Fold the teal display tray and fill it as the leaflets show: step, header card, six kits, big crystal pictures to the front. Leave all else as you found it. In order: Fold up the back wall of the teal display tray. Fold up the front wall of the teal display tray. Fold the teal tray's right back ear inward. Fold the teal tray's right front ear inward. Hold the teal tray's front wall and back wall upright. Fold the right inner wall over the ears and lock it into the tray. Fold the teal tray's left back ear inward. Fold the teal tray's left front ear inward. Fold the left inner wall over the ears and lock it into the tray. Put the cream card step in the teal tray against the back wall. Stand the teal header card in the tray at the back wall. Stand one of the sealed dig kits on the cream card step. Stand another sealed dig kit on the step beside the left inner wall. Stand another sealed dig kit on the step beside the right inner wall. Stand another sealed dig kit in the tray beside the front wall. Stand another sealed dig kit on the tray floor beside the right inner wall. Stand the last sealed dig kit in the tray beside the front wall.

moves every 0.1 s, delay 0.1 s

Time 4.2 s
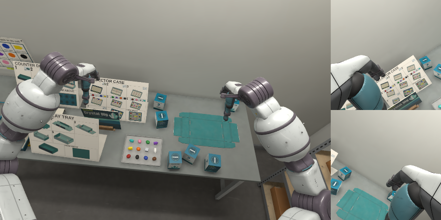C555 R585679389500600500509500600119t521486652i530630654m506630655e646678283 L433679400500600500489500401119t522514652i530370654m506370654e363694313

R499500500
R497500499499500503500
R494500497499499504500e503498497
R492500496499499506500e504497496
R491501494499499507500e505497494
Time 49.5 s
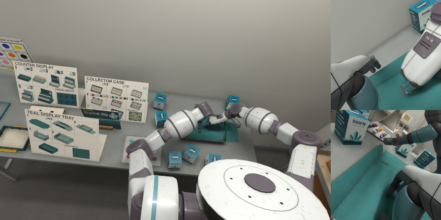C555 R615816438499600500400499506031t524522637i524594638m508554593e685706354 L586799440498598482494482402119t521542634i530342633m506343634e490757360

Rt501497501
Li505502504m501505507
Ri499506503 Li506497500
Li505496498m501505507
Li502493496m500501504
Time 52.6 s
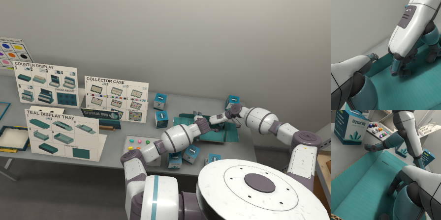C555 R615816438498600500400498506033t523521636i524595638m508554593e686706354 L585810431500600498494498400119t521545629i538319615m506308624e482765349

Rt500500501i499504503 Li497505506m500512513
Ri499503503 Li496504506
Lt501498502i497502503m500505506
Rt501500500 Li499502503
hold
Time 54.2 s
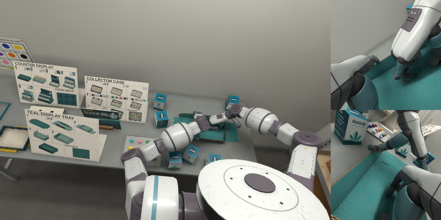C555 R615816438498600500400498506032t523522636i524595638m508554593e686707354 L585809434500600497494497400119t523545629i534327625m507318634e483764351

L499502511500500500500m500502502
L499503506
hold
hold
R500501501500500500500i499502502 L500501501500500500500
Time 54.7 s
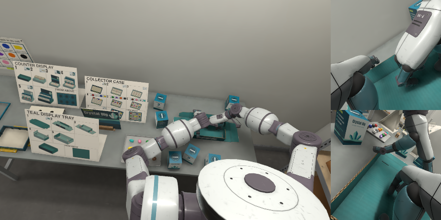C555 R615816438498600500400498506032t523522636i524595638m508554593e686707354 L585808438500600496494496400119t523545630i533328626m506320637e485763353

hold
L500501502
Ri500501501
hold
hold
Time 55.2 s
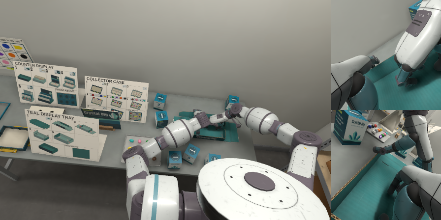C555 R615815438498600500400498506033t523522636i523596640m508554593e686707353 L585808438500600496494496400119t521545630i533328626m506320637e485763353

Ri500500499 L500504500
L499506500
hold
Ri500499499 Lm500502502
L499505500501500500500i499501502
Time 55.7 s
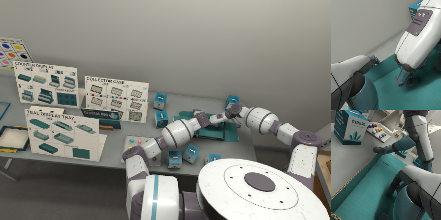C555 R615815438498600500400498506033t523522636i523596639m508554593e686707354 L585808438500600496494496400119t521545630i533328626m506320636e485763353

Li498503503
hold
Li501511510m499503502
L500505499i502506506m499506505
hold
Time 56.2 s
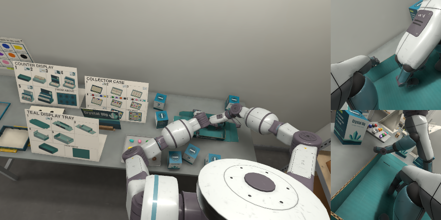C555 R615816438498600500400498506032t523522636i524595638m508554593e686707354 L585808438500600497494497400119t522545630i533331629m506322638e485763353

Lt500497502i500503503m500504503
Lm500503502
Ri500499500
Lm500501501
Rt500500501
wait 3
R500503501t501500500
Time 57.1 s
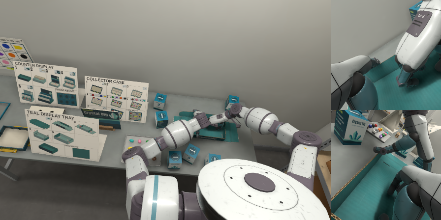C555 R615816438498600500400498506032t523522637i524594638m508554593e686707354 L585808438501600498494498400119t522545629i533331630m506324640e484763352

R500508501
R500511501
R500511500
Rt500499501i500500501
R500510500i500500501
Rt500499502
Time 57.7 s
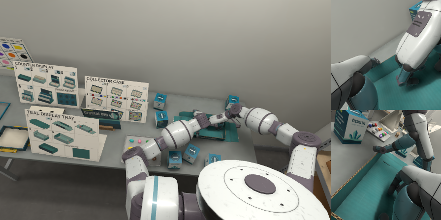C555 R615816438498600501400498507032t524522636i524594637m508554593e685707354 L585808438501600498494498400119t522545629i533331630m506324640e484763352

Ri500500502
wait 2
Ri500501502 L500505501
L500505501500500501500
R500509500t499499503 L500504501
L500504501501500500500
L500504502501500500500
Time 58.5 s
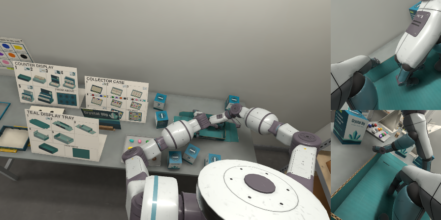C555 R615816438498600500400498507032t524522636i524594638m508554593e686707354 L585808438500600498494498400119t522545629i533332630m506324640e484763352

Ri499502502 L500503501m500502501
R500509500 L500503502501500501500m500503502
L500503502502500500500
Lm500503502
Ri499503501
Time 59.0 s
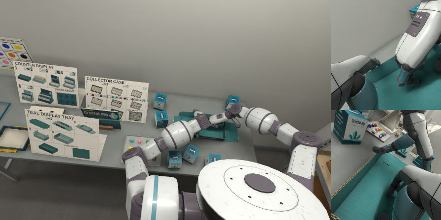C555 R615816438498600501400498507031t524522637i524594639m508554593e686707354 L585807438500600500494500400119t522545629i533333631m506327642e484764352

hold
Rt499498501 L500504501
hold
R500510500 Li499514510m500509505
Ri499504501
Li499511508
R500510500 Lt500496504m500503502
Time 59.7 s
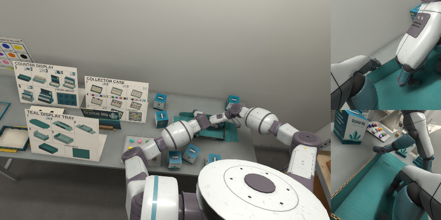C555 R615816438498600501400498507031t524522637i524594638m508554593e686707354 L584807438501600501494501400119t522545630i533340637m506335646e484764352

R500511500 Li500504503
Rt499497502 Lt500496503
Lm500501501
hold
hold
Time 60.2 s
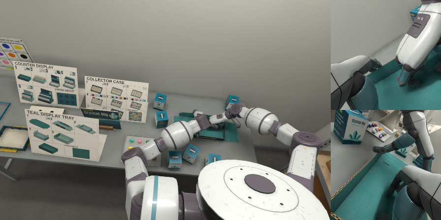C555 R615816438498600501400498507031t524522636i524594638m508554593e686707354 L584807438501600502494502400119t522544630i533341638m506337648e484764352

hold
R500510500 L500506502500500501500
L500505503
Rt499496502i499504501 L500504504501500500500
L500504504
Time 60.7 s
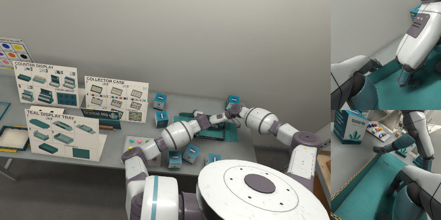C555 R615816438498600501400498507031t524522636i524594638m508554593e686707354 L584807438500600502494502400119t522544630i533342638m506338649e484764352

L500504503501500500500
Rt498496502
hold
Ri499504502 L500505502i500501501
hold
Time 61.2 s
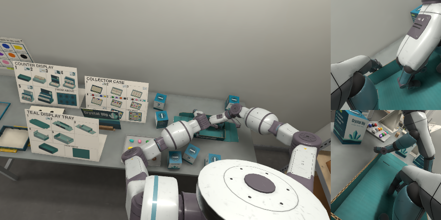C555 R615816438499600501400498507032t524522636i524595638m508554593e686707354 L584807439500600502494502400119t522544630i533344639m506338649e484764352

Rt497496502 Li499508505m500503500
Li499510507
Lm500504500
Lt500496503m500505501
Rt497497501 Li500505503m500506501
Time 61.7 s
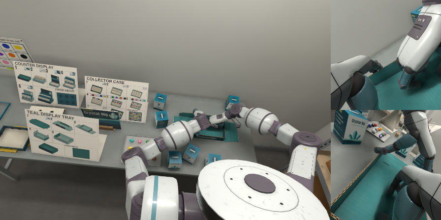C555 R615816438498600501400498507032t523522636i524594638m508554593e686707353 L585806439501600503494503400119t522544630i532348642m506343649e484763352

hold
hold
Rt497497501
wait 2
R500501500t493494505i498508507
R501490500t494496504i498509508
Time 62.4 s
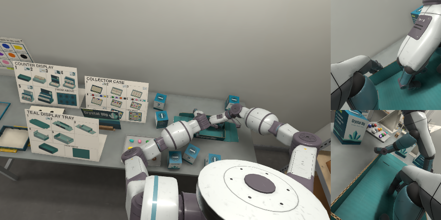C555 R615816438498600501400498507032t522522636i524595638m508554593e686707353 L585806439501600503494503400119t522544631i532348643m506348650e484764352

R502473500t495497503i498510508e510482498 L500507501
R507460500500500501500t501501502i499503503e515474495 L500509500
R524461497499500503500t504501502i500496499 L500510499
R544477492497500505500t506500502i501494497 L500511498
R557492489496500506500e526503474 L500513499
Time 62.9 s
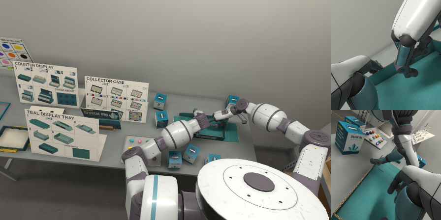C555 R621801437496600500400496506039t519519642i522601646m508554593e692699350 L585807440501600502494502400119t522544630i533349643m506348650e484763352

R561497490497501507500e523504475 L500514499
R561499491497501507500i500499500e520505477 Li500503502
R556499492497501506500e515505480
R536502494497500504500e508505489 L499512499
R515502498
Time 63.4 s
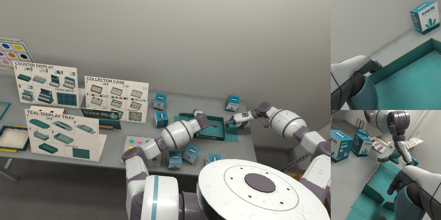C555 R649798430485599497401485508037t522518643i522598644m508554593e703701337 L585807439501600501494501400119t521545629i532347642m506348650e484764352

hold
R499501502
hold
hold
hold
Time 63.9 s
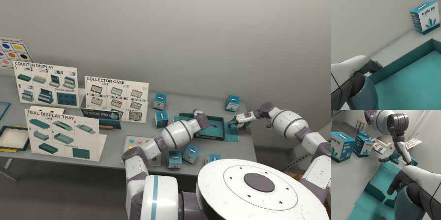C555 R650798430484599496402484508037t522518643i522598644m508554593e704701336 L585807439501600502494502400119t521545629i532348643m506348650e484764352

R500502501
hold
R500502500
hold
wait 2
R513518500t501504494i501497494
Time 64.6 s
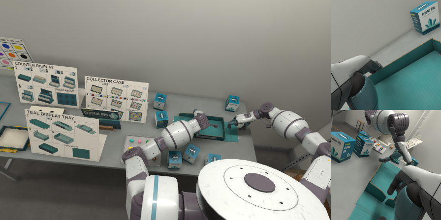C555 R650798429484599496402484508037t522518643i522598644m508554593e704701336 L585807439501600502494502400119t521545629i532348643m506348650e484764352

R525534499500501500500t500504500i500497500m500500499
R523541498t501511498i501489498m500500497e492520502
R512532501t501501498i500500499m500501500e491514504
R503522502t501505497i501495496m500500499
R501517501t501509497i502491496m500500496
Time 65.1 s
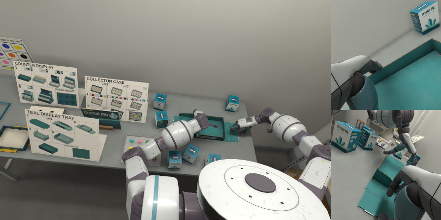C555 R658811429483598496402484509025t523526640i524590641m508554591e701708337 L585807439501600502494502400119t521545629i532348643m506348650e484764352

R500513500t500497500i500503500m500500501
R501509501t500500499i500501499m500499500
R500506501t500494496i499506496m500500504
Rt499493499i499504499m500500502
Rt498492501
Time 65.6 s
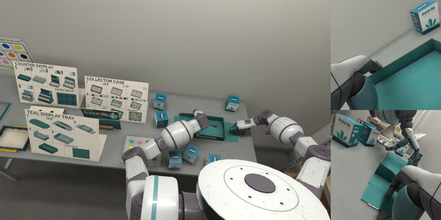C555 R658816428484599496402484509023t524528636i524590637m508554591e699711338 L585807439501600502494502400119t521545629i532348643m506348650e484763352

Rt498492502
Rt498493502
R500503501
R497503501
R494503502t500495502
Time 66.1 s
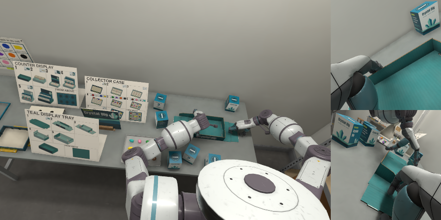C555 R657816428484599496402485509032t522522636i524594638m508554593e699711338 L585807439501600502494502400119t521545629i532348643m506348650e484763352

R491503502t501496502
R492504501t501498502
Rt501500501
R498505501t501501501
R498505501t501502501
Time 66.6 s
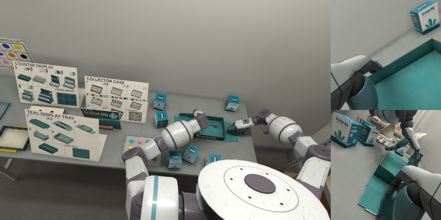C555 R655815429485599496401485509035t523518637i524594638m508554593e699710338 L585807439501600502494502400119t521545629i532348643m506348650e484763352

Rt501502501
hold
R497504501t501501501
R496504501
hold
Rt501501501
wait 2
R495505501t501502500
hold
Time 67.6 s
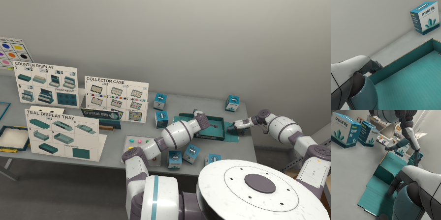C555 R654815429485599496401485509033t524520637i524594638m508554593e699710338 L585807439501600502494502400119t521545629i532348643m506348650e484763352

hold
R494501500t500503500
R494498500
R493495501e502495501
R493493501t501505499
R493491502
R492491501t500506497
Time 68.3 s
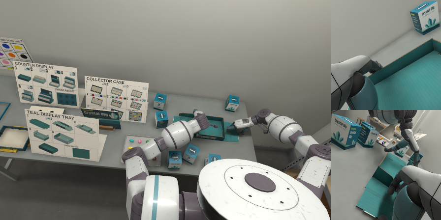C555 R654813429484599496402485509035t524519639i524594638m508554593e700709338 L585808439501600502494502400119t521545629i532348643m506348650e484764352

R490491501t499507497
R489492501t499507497
R489492502t499507497
R488492502t499507497
R487492502
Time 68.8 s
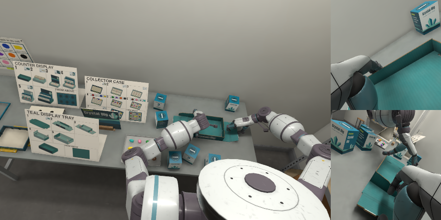C555 R651808429485599496402485509033t525521637i524594638m508554593e701706337 L584808439501600502494502400119t519545629i531348643m506348650e484764352

R485493501
R484494502t498505498
R485496502t498504499
R497502501e499498502
R512507501t499502501
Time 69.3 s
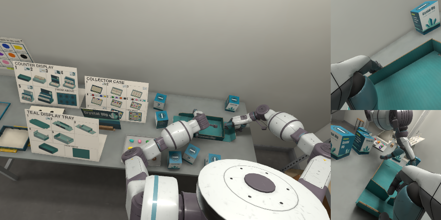C555 R646804430484599496402485509030t524524635i524594638m508554593e702704338 L584808439501600502494502400119t519545629i531348643m506348650e484764352

R523512501
R524516500t500501501
R520519500t500500501
R515521500t500498501
R508515500t501497501
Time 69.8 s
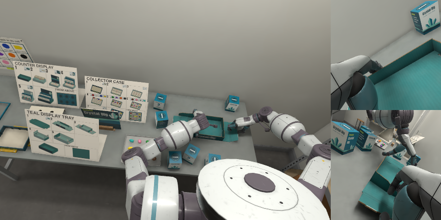C555 R654809429484599496402484509028t523525636i524594638m508554593e701707337 L584808439501600502494502400119t520545629i531348643m506348650e484764352

R503507501
hold
Rt500499500
hold
R494504501
R484509501500501500500e497501504
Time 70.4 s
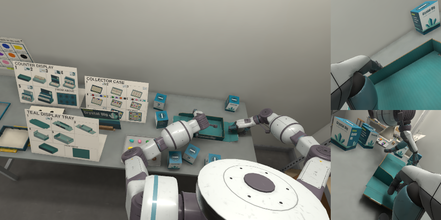C555 R656812429484599496402484509031t524522637i524594638m508554593e700709337 L584808439501600502494502400119t520545629i531348643m506348650e484764352

R474510500e495501505
R471506501500501500500e495501505
R475501502e496500504
R481500501i500501500
R486497500
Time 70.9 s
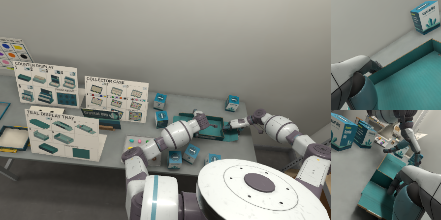C555 R645815429484599496402484510032t524521637i524594638m508554593e698710339 L584808439501600502494502400119t520545629i531348643m506348650e484764352

R490493499
R492489498
R492486497i500501500
R492483497500500501500t501502499
R491480497500500503500
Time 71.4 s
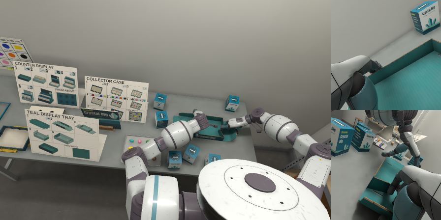C555 R641810429484599496402484510033t522520637i524594638m508554593e700707338 L585808439501600502494502400119t519545629i531347642m506348650e484764352

R489477497500500505500e508491495
R487476497500500507500t501502499e507492495
R484477498500500508500t501502499
R478479500500500511500e502509493
R475485502500500513500e498522493
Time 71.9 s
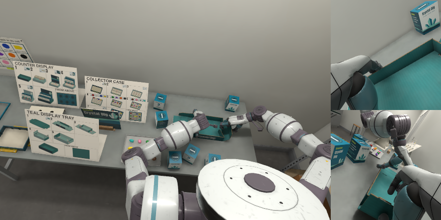C555 R634799427475597497403476510032t524522637i524595638m508554593e704704335 L585808439501600502494502400119t519545629i532348642m506348650e484764352

R476495504500500514500e493532493
R481502505500500514500e490536494
R486507504501500514500e489536494
R492510502501500513500t499500500e489533493
R496512502501500512500t499499501e489529494
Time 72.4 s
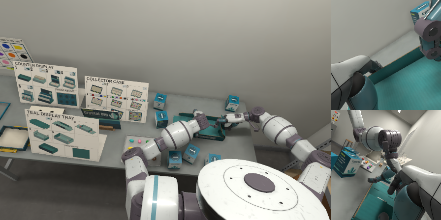C555 R623794428454589499411455509031t525523636i524595638m508554593e700717332 L584808439501600502494502400119t519545629i532348642m506348650e484764352

R499512502500500510500e489525495
R501514501500500508500t499498501e490522496
R501515501500500505500e491519496
R501516500t498495502e492516497
R500516500t498493503e493514498
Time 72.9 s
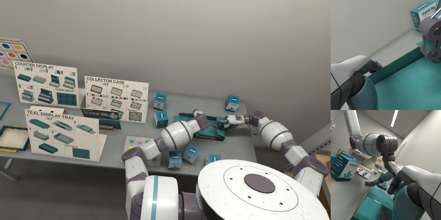C555 R622797429442581501419442508027t525527634i524595638m508554593e696728330 L584808439501600502494502400119t519545630i532348642m506348650e484764352

Rt497490504e494510499
Rt498488504
R499513501t497486504
Rt496485504
Rt495483504
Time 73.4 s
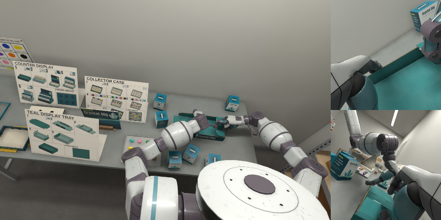C555 R622797429443582501418443508025t525529635i524595638m508554593e696729330 L584808439501600502494502400119t520545630i532347642m506348650e484764352

R501510501t498493500i501497497
R503499500500500500500t499499498i501495497e502504495
R504487500500499498500t500500498i501495498e506500493
R505475501500499497500t501501499i501496499e509492494
R510471502499500497500i501496500e512484496
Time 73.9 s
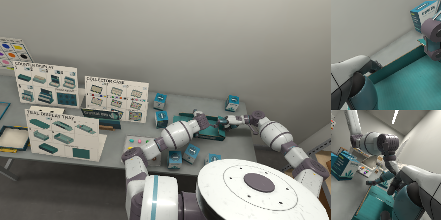C555 R623795428445584500417445508025t523527634i525590635m508554593e697729328 L585808439501600502494502400119t520545629i532347642m506348650e484764352

R523472501499500497500t500499500i500499500e515480494
R539479499499500497500t500505498i500494498m500500498e516481491
R553488498t501511497i501489496m500499496e514485489
R559500498t500499500i500500501m500500499e509491491
R557516498t500498502i499504502m500500502e503500495
